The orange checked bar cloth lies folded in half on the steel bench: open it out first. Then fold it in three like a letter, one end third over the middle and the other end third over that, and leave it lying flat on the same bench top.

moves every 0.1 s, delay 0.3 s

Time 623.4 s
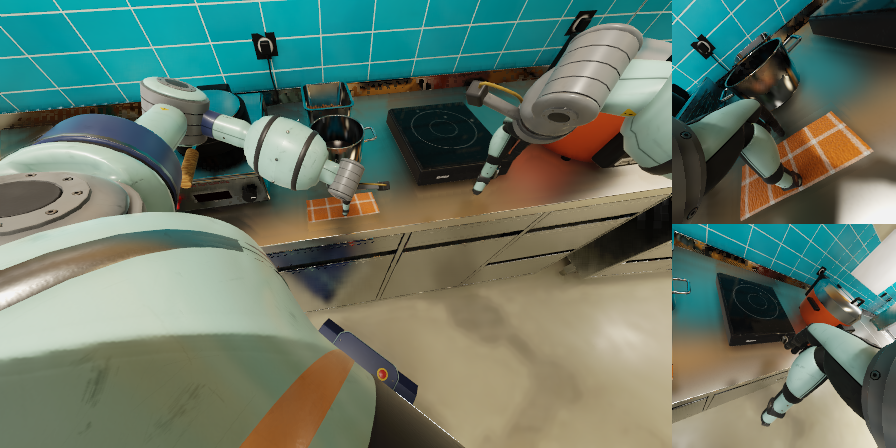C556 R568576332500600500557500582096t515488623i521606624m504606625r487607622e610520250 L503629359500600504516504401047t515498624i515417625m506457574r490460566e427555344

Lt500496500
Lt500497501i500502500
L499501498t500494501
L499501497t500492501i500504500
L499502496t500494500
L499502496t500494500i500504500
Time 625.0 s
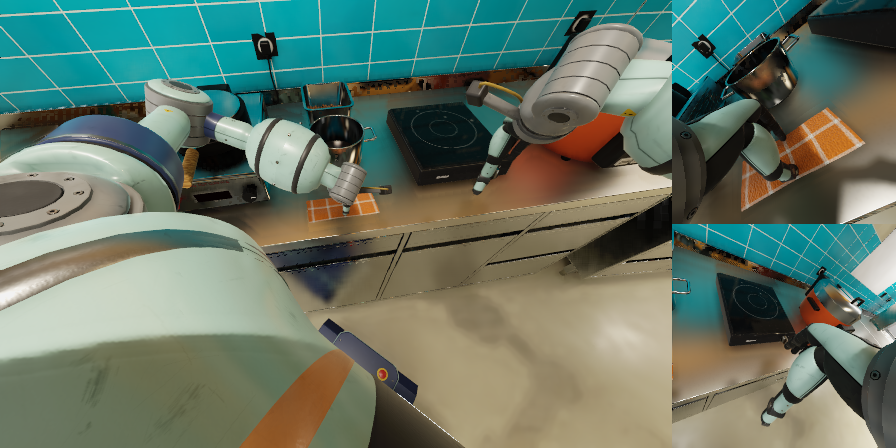C556 R568576332500600500557500582096t515488623i521606624m504606625r487607622e610520250 L503629356500600504516504401027t514484624i515428625m506457574r490460566e428556344

L498502499501500500500t500496500
Lt500499500i500503499
Lt501495500i501507499m500500499r500500499
L499502499t501491499i501511498m500500497r500500497
Lt501489498i501511498m500500497
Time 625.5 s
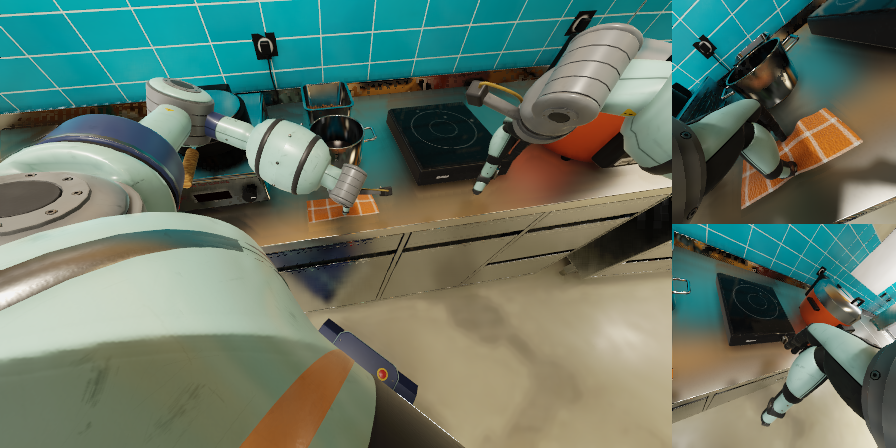C556 R568576332500600500557500582096t515488623i521606624m504606625r487607622e610520250 L503629355500600505516504401022t514480624i515429626m506457574r490460566e429556344

Lt501490498i501508498m500500497r500500497
Lt500496500i500503500m500500497r500500497
Lt500500501i499499501m500500497
Lt500502501m500500497r500500497
Lm500499498r500499498
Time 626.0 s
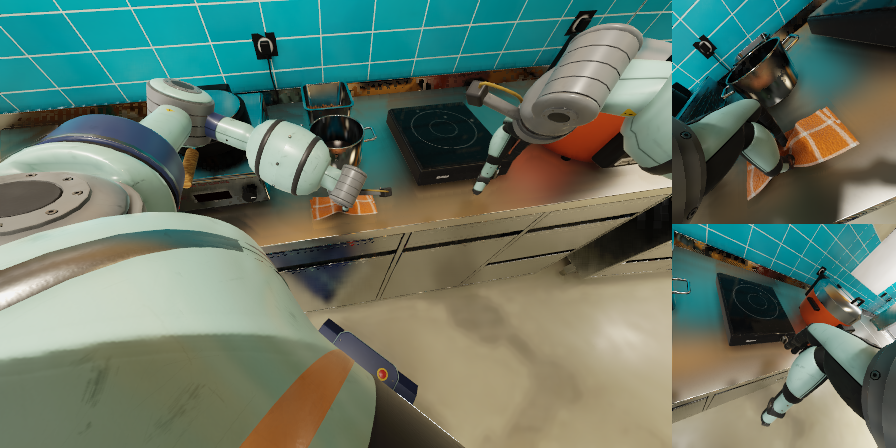C556 R568576332500600500557500582096t515488623i521606624m504606625r487607622e610520250 L503629355500600505516505401006t515469622i516441623m506457570r490460562e429556344

Li500499501m500499500r500499500
Lm500500502r500500502
Lm500500503r500500503
Lt500502501m500500503
L499500498r500500502
L499499497i500498500m500500502r500500502
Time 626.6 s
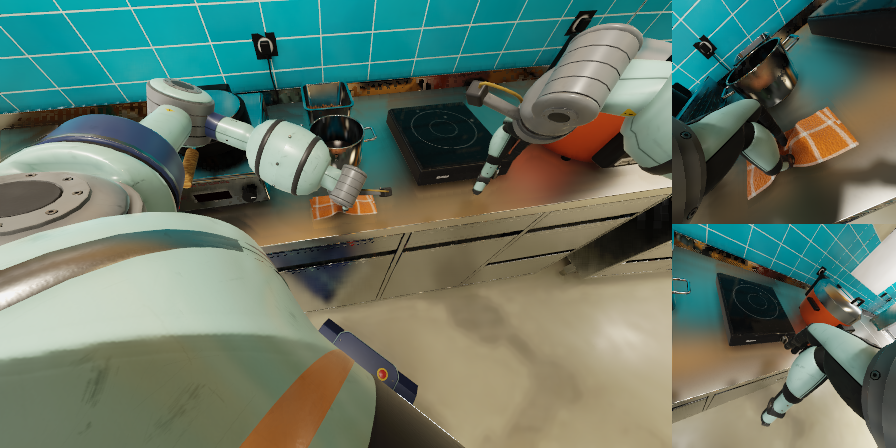C556 R568576332500600500557500582096t515488623i521606624m504606625r487607622e610520250 L503629355500600505516505401007t515469623i516440625m507456568r490459561e429556344

L500498495t500500501m500500504r500501504
L500497495t500499500i500501500
L500497495t500494499i500506499m500500501r500500501
L500497496t501490497i501510497m500500497r500500497
L500498496t501490497i501509497
Lt499503502i499496502m499500502r500500501
